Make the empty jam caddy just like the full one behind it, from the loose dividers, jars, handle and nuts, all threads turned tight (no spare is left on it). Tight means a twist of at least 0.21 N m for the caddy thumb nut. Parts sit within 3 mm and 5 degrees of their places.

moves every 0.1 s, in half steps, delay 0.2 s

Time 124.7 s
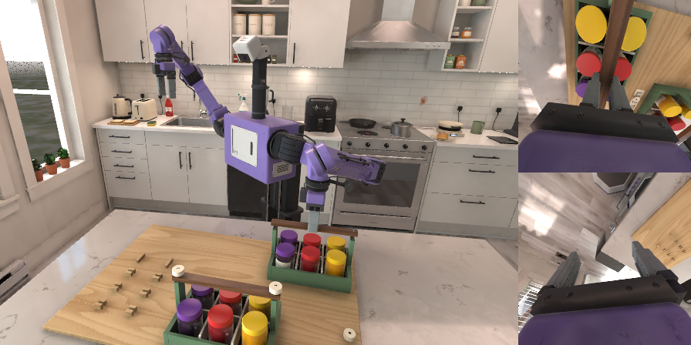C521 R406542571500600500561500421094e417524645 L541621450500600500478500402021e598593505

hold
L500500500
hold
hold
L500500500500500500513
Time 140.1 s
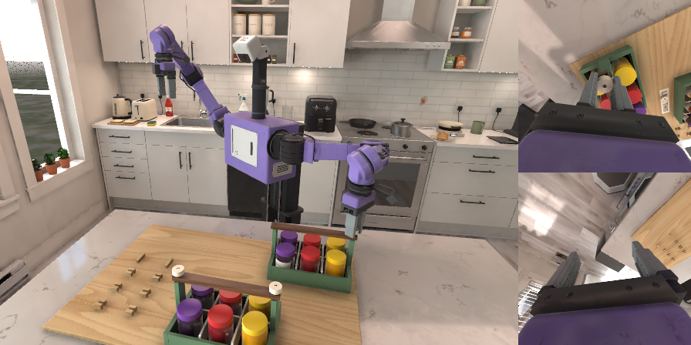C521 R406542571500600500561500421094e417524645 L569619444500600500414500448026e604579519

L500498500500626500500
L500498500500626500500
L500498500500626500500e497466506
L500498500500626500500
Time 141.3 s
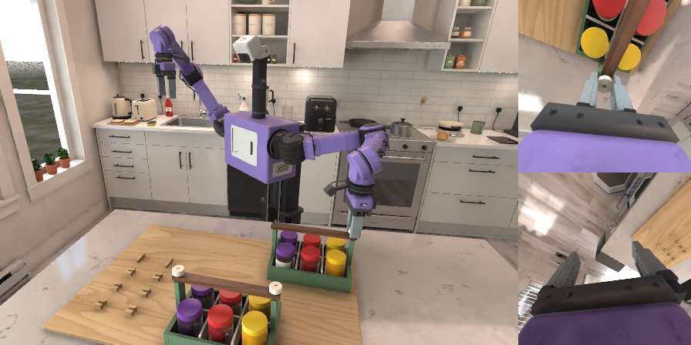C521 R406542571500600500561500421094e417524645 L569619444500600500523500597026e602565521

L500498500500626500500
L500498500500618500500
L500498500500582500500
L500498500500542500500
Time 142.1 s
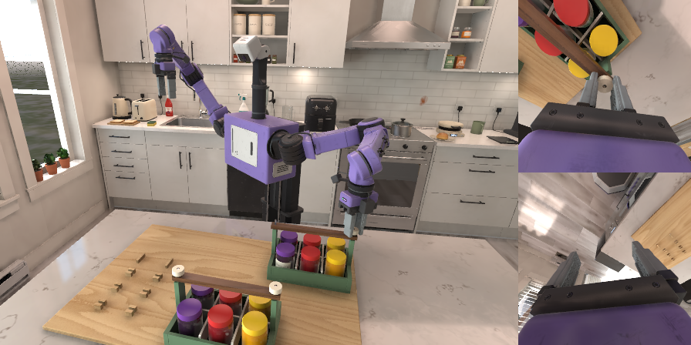C521 R406542571500600500561500421094e418524645 L569619444500600500593500538026e601561522

hold
L500496500
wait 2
L501496502500456500510e500496504
L501496502500414500500
L501496502500382500500
L500500500500376500500
L500500500500374500500
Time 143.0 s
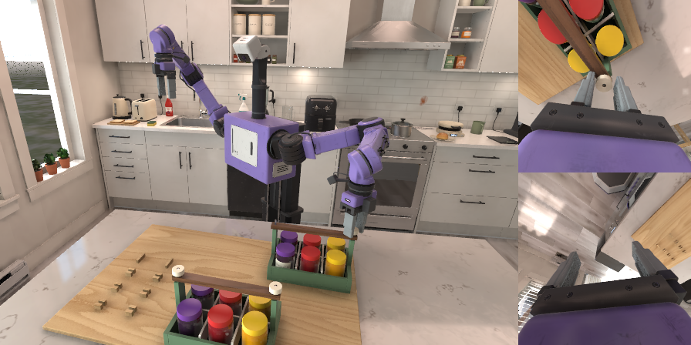C521 R406542571500600500561500421094e418524645 L569618444500600500570500572036e601562522

L500500500500374500500
L500500500500376500500e503516498
L498500501500376500500
L498500501500376500500
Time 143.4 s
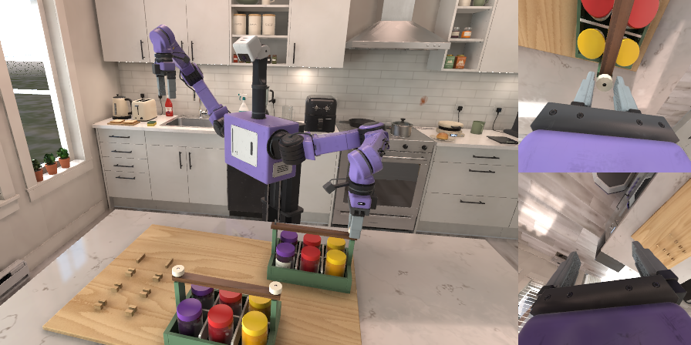C521 R406542571500600500561500421094e418524645 L569618444500600500499500600036e602566521

L498500501500374500500
L500500500500374500500
L502500499500374500500
L500500500500376500500e502518496
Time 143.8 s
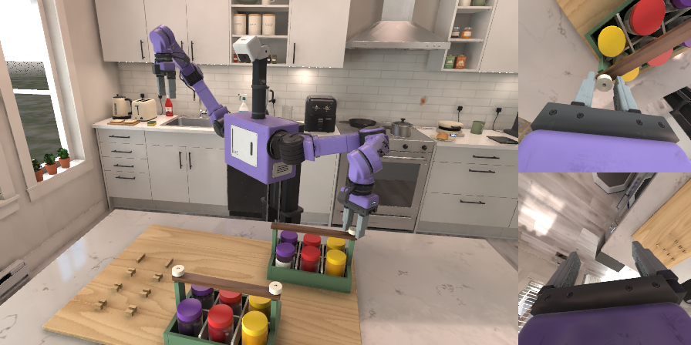C521 R406542571500600500561500421094e418524645 L569619444500600500429500571036e603570521

L500500500500376500500
L498500501500376500500
L498500501500374500500
L500500500500374500500
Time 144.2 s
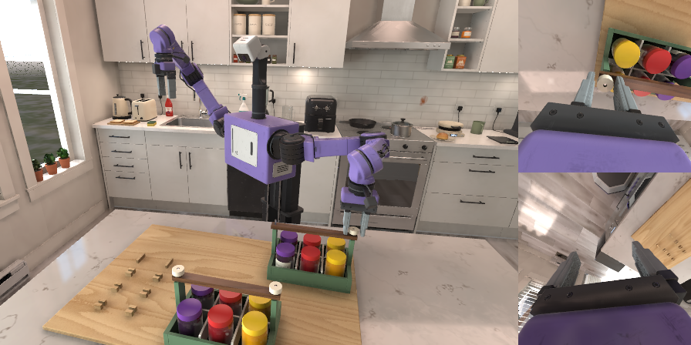C521 R406542571500600500561500421094e418524645 L569619444500600500400500501036e603574520

L500500500500376500500
L500500500500376500500
L500500500500376500500
L500500500500374500500
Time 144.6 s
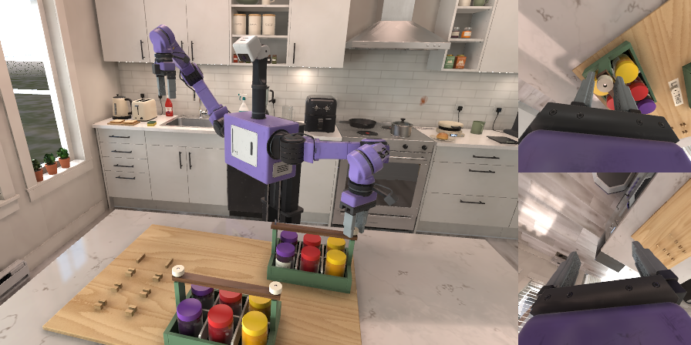C521 R406542571500600500561500421094e418524645 L569619444500600500428500431036e604580519

L500500500500376500500e498524492
L500500500500376500500
L500500500500382500500
L498500501500414500500
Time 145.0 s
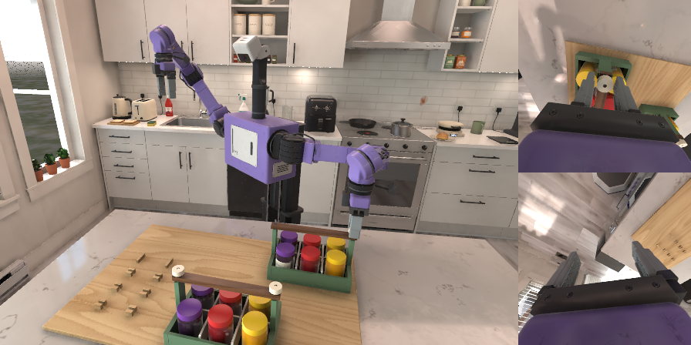C521 R406542571500600500561500421094e417524645 L569619444500600499497499400036e603585518

L500500500502460499481
L500500500502526499500
L500500500500580500500
L500500500500614500500
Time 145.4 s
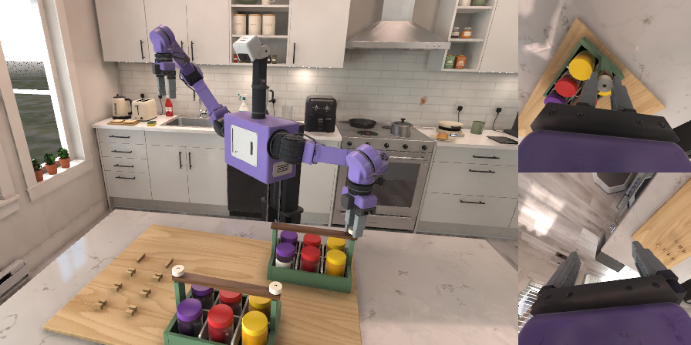C521 R406542571500600500561500421094e417524645 L569619444500600500528500404026e603588517

L500500500500626500500
L500500500500626500500
L501498502500626500500
L501498502500626500500
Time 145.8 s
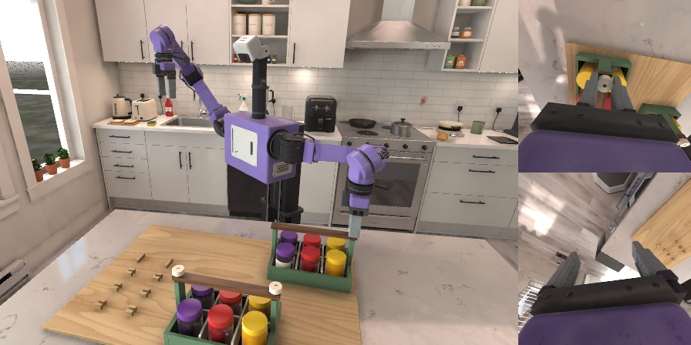C521 R406542571500600500561500421094e417524645 L569619444500600500457500410026e604583518

L501498502500626500500e499464505
L501498502500626500500
L501498502499626498500
L501498502500626500500
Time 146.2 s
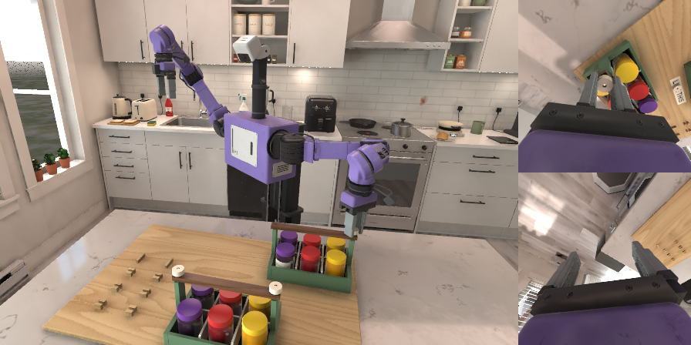C521 R406542571500600500561500421094e417524645 L569619444500600500406500466026e604577520

L501498502500626500500
L501498502500626500500e496466505
L501498502499626498500
L501498502499626498500
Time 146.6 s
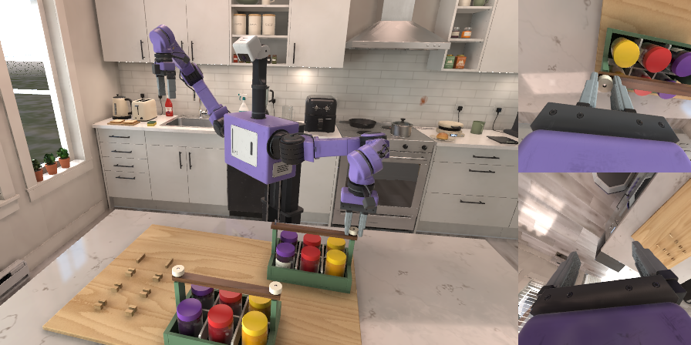C521 R406542571500600500561500421094e417524645 L569619444500600500409500542026e603572520

L501498502500626500500
L501498502500626500500
L501498502500626500500
L501498502500626500500
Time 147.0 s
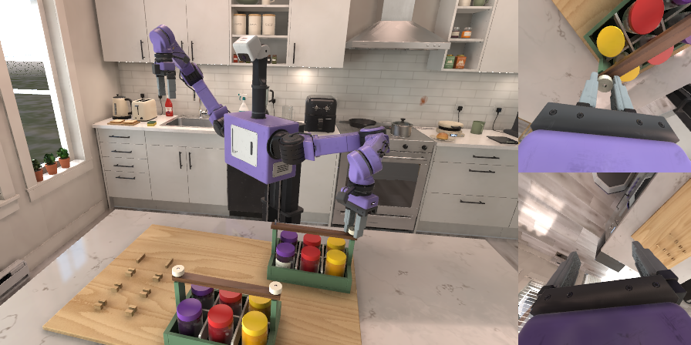C521 R406542571500600500561500421094e417524645 L569619444500600500465500594026e602567521

L501498502498626501500e493474504
L500498500498626501500
L500498500498626501500
L502498499500626500500
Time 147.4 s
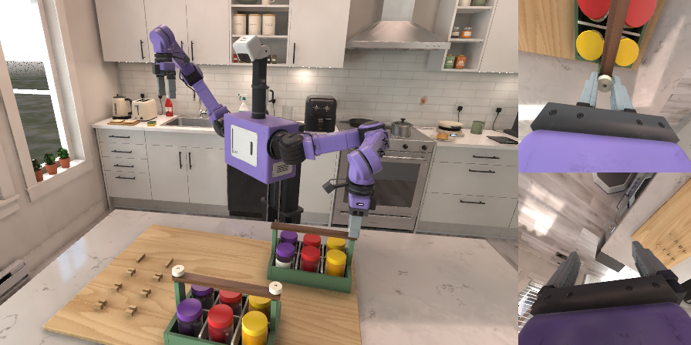C521 R406542571500600500561500421094e417524645 L569619444500600500542500591026e601563521

L502498499500620500500
L502498499498582501500
L500498500498542501500
hold
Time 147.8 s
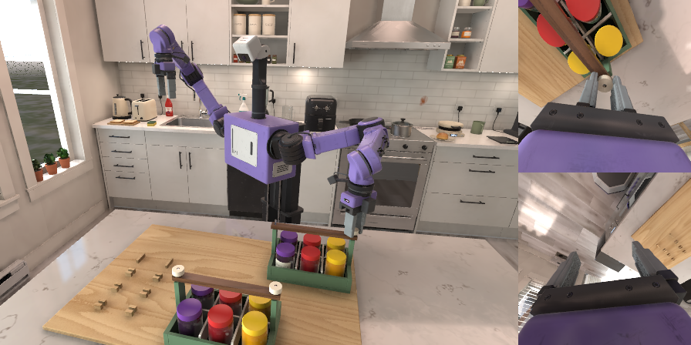C521 R406542571500600500561500421094e417524645 L569619444500600500591500542026e601561522

hold
hold
L500498500500456500510e501500502
L500498500500412500500
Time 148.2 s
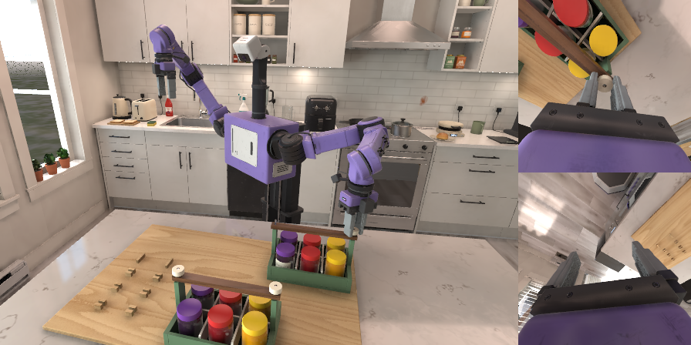C521 R406542571500600500561500421094e417524645 L569619444500600500593500537026e601561522

L500498500498380501500
L500500500498374501500
L500500500500374500500e504516500
L500500500500374500500
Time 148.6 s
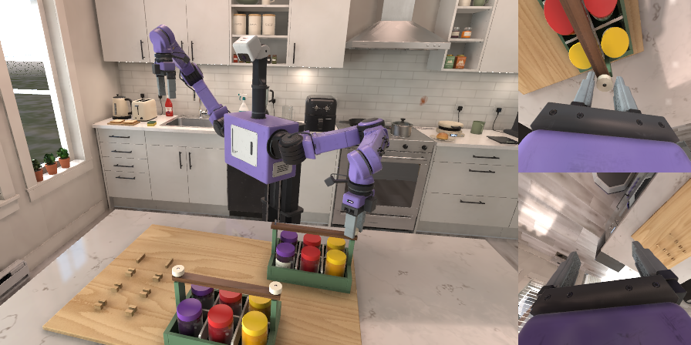C521 R406542571500600500561500421094e417524645 L569619444500600500554500584036e601563522

L500500500500374500500
L500500500500374500500
L501500502500374500500
L501500502500374500500e503518498
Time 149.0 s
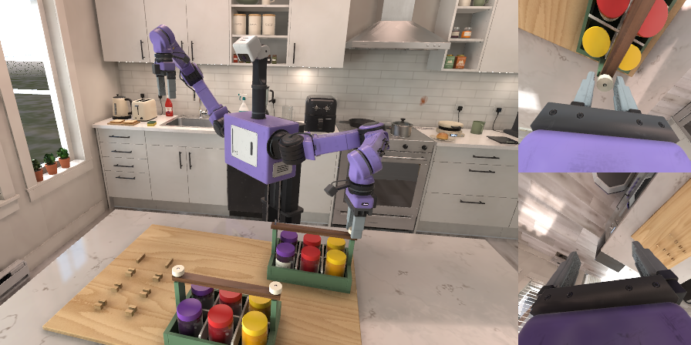C521 R406542571500600500561500421094e418524645 L569619444500600500479500598036e602566521

L500500500500374500500
L500500500500376500500
L498500501500374500500
L500500500500374500500
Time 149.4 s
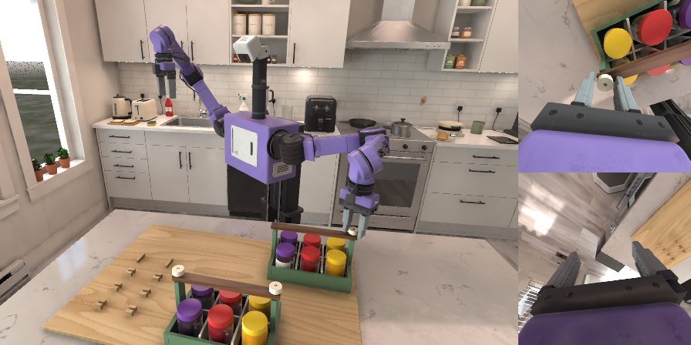C521 R406542571500600500561500421094e418524645 L569619444500600500417500555036e603570521

L500500500500374500500
L500500500500374500500
L498500501500374500500e500522493
L498500501500374500500
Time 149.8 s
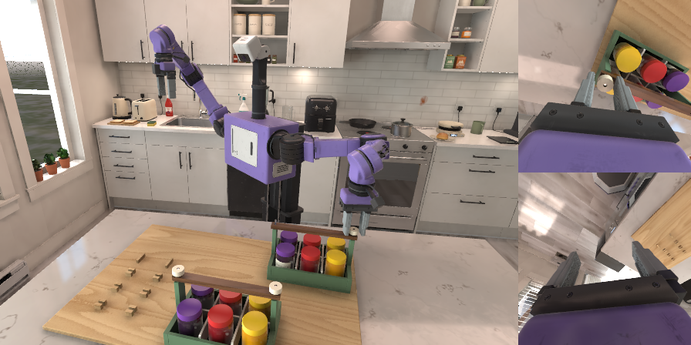C521 R406542571500600500561500421094e418524645 L570619444500600500402500480036e604576520

L500500500500374500500
L500500500500374500500
L500500500500374500500
L500500500502376499500
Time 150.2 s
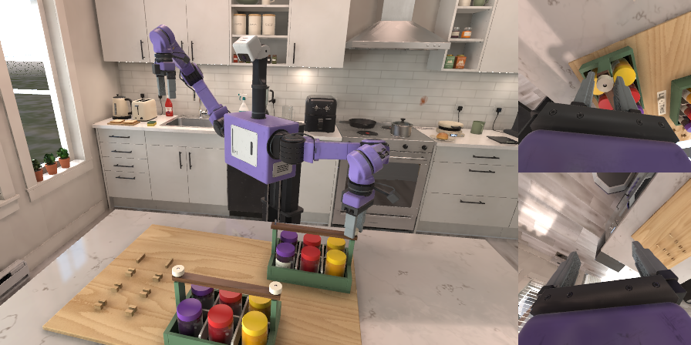C521 R406542571500600500561500421094e417524645 L569619444500600499445499417036e604581519

L500500500502376499500
L500500500500382500500
L500498500500414500500
L498500501500460500481
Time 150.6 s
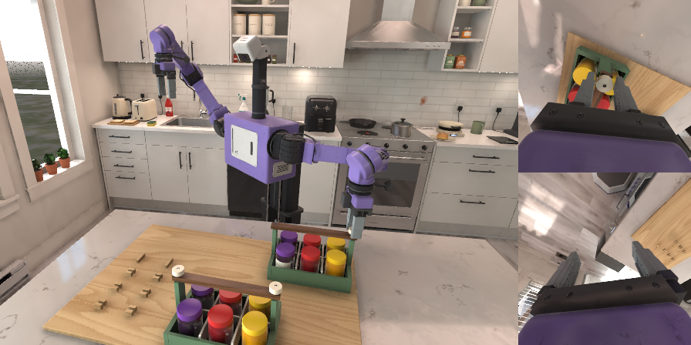C521 R406542571500600500561500421094e417524645 L569619444500600500518500402036e603587517

L500500500500526500500
L500500500500580500500e504470507
L500500500500614500500
L501500502500626500500
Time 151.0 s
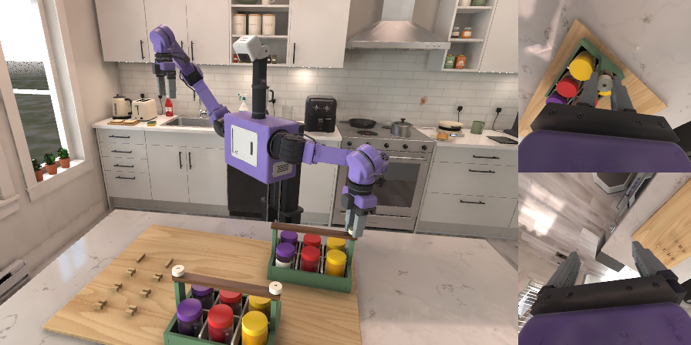C521 R406542571500600500561500421094e417524645 L569618444500600500517500401027e603587517

L501500502500628500500
L501500502500628500500
L501500502500628500500
L501500502500628500500
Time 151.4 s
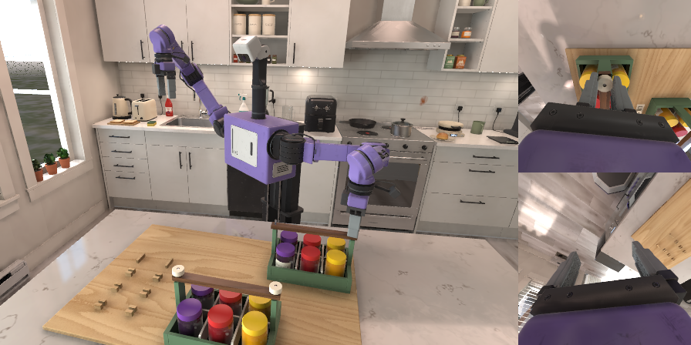C521 R406542571500600500561500421094e418524645 L569619444500600500443500418027e604580519

L501500502500628500500
L501500502500628500500
L501500502500628500500e498466508
L501500502500628500500
